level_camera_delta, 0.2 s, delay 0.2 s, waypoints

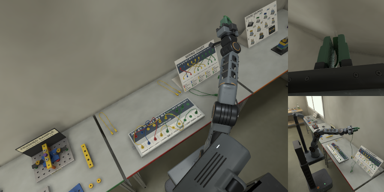R 363 594 880, 6 -24 97, -87 -48 -6, 12. Base. Camera 1287, -11 81 58, 99 13 0

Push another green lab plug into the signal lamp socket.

R492500502500500500488 B499500500
